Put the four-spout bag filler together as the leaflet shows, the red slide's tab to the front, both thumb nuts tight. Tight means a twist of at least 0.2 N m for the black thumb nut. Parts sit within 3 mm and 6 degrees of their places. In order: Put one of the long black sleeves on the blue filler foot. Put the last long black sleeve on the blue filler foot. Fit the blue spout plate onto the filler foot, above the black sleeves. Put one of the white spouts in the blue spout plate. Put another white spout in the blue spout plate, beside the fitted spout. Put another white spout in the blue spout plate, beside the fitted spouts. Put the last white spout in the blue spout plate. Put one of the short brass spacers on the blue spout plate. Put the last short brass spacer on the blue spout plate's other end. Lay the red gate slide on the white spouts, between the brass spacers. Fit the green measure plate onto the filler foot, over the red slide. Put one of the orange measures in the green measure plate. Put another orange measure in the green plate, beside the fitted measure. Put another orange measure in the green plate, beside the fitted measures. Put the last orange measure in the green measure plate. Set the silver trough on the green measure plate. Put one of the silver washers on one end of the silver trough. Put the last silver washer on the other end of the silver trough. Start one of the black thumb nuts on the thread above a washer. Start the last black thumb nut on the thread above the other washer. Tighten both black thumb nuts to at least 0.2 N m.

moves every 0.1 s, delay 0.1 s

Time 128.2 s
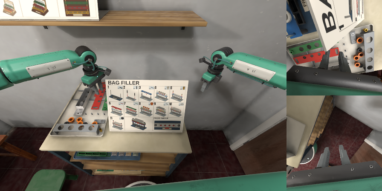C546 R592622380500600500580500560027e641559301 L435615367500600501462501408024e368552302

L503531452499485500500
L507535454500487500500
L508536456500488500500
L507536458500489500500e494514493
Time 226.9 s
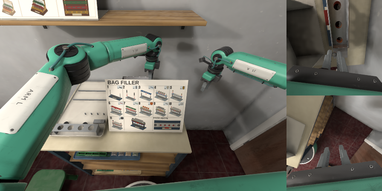C546 R591621380500600500580500560027e641559301 L512610395500600500529500596015e442547329

L513507509501499500500
L504505504
hold
hold
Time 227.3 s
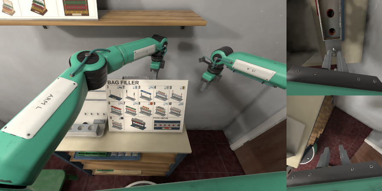C546 R591621380500600500580500560027e640559301 L517612399500600501527499596015e456552327

L498499498
hold
hold
L498499498
hold
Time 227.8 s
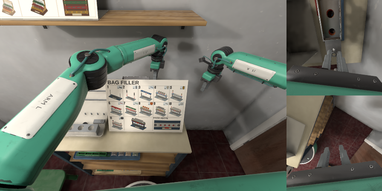C546 R591621380500600500580500560027e640559301 L517612399500600501528499596015e456552328

L498499497
hold
hold
hold
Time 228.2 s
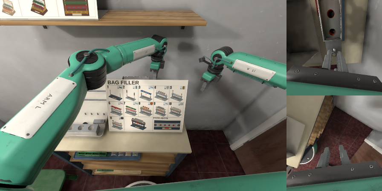C546 R591621380500600500580500560027e641559301 L517613399500600501528499596015e456551328

L498503499
L497507499
L497509498
L498508498
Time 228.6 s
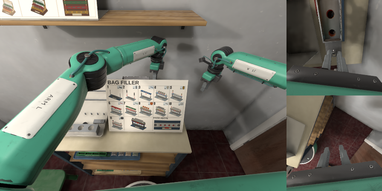C546 R591621380500600500580500560027e641559301 L517615399500600501528499596015e456552328

L499507498
L499507498
L499510498
L498511498499500500500
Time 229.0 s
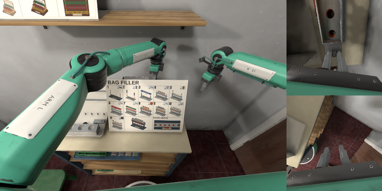C546 R591621380500600500580500560027e641559301 L517617400501600501527499596015e456554328

L498508498
hold
hold
hold
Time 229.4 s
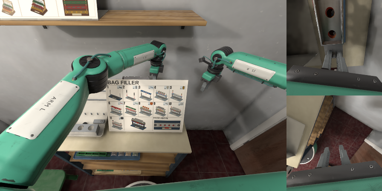C546 R591621380500600500580500560027e640559301 L517620399501600500528500596014e456555328

L498499498500500500510
L498499498500500500507
L498499499
L499499500
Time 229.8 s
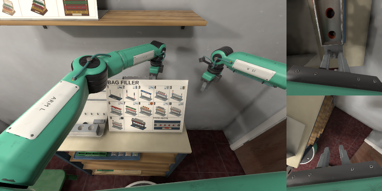C546 R591621380500600500580500560027e641559301 L517620399501600500527500596021e456556328

L500499501
L500499501
L500499499
L498499495
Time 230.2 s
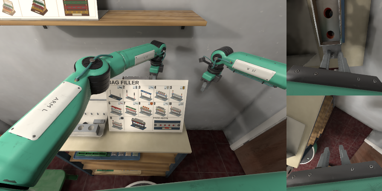C546 R591621380500600500580500560027e641559301 L517620400500600500527500596021e458556327

L497499491
L496499492
hold
L499499499
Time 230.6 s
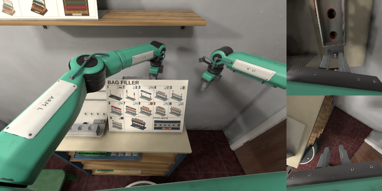C546 R591621380500600500580500560027e641559301 L516620398501600500527499596022e454555328

L501499501
hold
hold
hold
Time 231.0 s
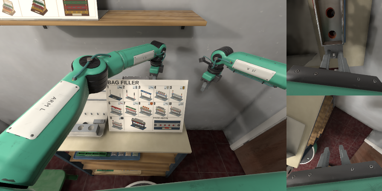C546 R591621380500600500580500560027e640559301 L517620399500600500527500596021e456556328

L497487498
L495476496
L487473488500501500500
L476478479500503500503
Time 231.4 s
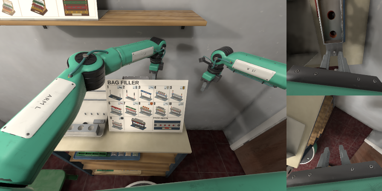C546 R591621380500600500580500560027e640559300 L515614398500600500528500596021e454553328

L462484475500505500500
L452490475500506500500
L446493480500506500500
L444494486499506500500
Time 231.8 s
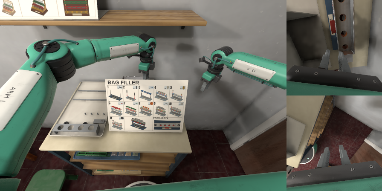C546 R591621380500600500580500560027e641559301 L500608389500600501535499594024e431544329

L443496491499506500500
L442498494499506500500
L442499495499505500500
L442499494500505500500
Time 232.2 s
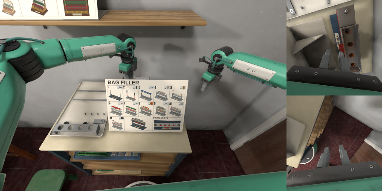C546 R592621380500600500580500560027e641559301 L476607385500600501543499590024e408542325

L443499491500506500500
L444499487500506500500e459497480
L450499481499505500500
L457499475499505500500
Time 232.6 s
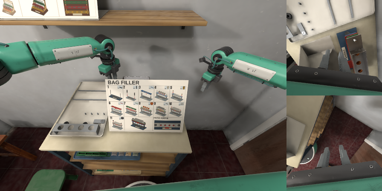C546 R592621380500600500580500560027e641559300 L453607381501600501550499587024e389541316

L464500465500506501500
L470499457500506501500
L479499449500505500500
L486500446499504500500
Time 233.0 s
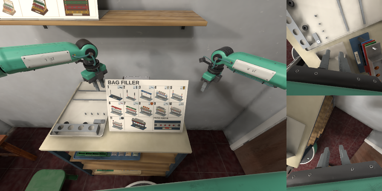C546 R592621380500600500580500560027e641559301 L439607366500600501557499582024e372541305

L492506452499503500500
L495512462499502500500
L498519475499502500500
L498523486e498507499
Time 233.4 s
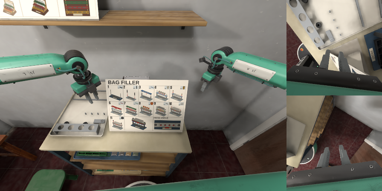C546 R592621380500600500580500560027e641559301 L436611348500600501560499580024e362542295

L499526493
L500526497
L500527498
L500527499
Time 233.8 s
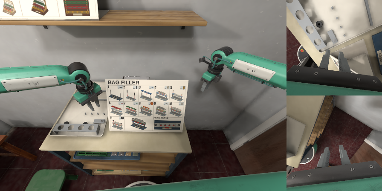C546 R592621380500600500580500560027e641559301 L435622346500600500561500579024e361546294

L500527499
L500526498
L500526498
L499526499e505510506
